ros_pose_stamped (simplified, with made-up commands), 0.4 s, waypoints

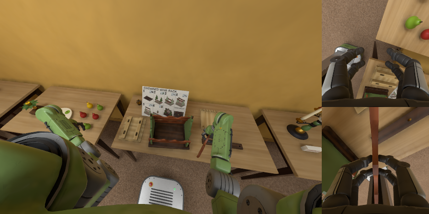R 463 -273 163, 0 0 -100, -47 -88 0, 4, tips 18 -10 144, 18 11 144, -18 11 144, -18 -10 144. L 320 621 215, 0 0 -100, 95 31 0, 51, tips 18 33 147, 18 -34 147, -18 -34 147, -18 34 147. Base. Camera 107 14 916, 61 10 -79, 17 -99 0
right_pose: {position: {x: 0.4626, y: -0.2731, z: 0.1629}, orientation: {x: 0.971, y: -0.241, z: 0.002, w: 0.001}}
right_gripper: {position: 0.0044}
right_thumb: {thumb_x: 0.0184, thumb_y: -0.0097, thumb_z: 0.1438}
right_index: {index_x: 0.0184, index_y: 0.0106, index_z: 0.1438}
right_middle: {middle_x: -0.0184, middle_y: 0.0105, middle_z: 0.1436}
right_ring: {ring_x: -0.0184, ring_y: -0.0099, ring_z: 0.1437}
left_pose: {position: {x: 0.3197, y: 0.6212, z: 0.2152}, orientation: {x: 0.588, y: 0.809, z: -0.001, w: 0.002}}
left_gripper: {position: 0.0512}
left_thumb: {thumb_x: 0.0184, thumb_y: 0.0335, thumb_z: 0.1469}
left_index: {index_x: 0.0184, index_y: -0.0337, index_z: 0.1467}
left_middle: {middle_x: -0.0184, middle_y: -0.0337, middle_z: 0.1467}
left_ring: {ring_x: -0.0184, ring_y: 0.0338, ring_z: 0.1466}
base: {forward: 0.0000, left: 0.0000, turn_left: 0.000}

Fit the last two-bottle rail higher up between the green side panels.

right_pose: {position: {x: 0.4323, y: -0.1763, z: 0.2543}, orientation: {x: 0.880, y: -0.474, z: -0.004, w: 0.002}}
right_gripper: {position: 0.0000}
right_thumb: {thumb_x: 0.0184, thumb_y: 0.0283, thumb_z: 0.1147}
right_index: {index_x: 0.0184, index_y: -0.0411, index_z: 0.0922}
right_middle: {middle_x: -0.0184, middle_y: -0.0410, middle_z: 0.0930}
right_ring: {ring_x: -0.0184, ring_y: 0.0413, ring_z: 0.0913}
left_gripper: {position: 0.0516}
left_thumb: {thumb_x: 0.0184, thumb_y: 0.0337, thumb_z: 0.1470}
left_index: {index_x: 0.0184, index_y: -0.0347, index_z: 0.1468}
left_middle: {middle_x: -0.0184, middle_y: -0.0347, middle_z: 0.1468}
left_ring: {ring_x: -0.0184, ring_y: 0.0348, ring_z: 0.1468}
base: {forward: 0.0001, left: -0.0001, turn_left: 0.000}
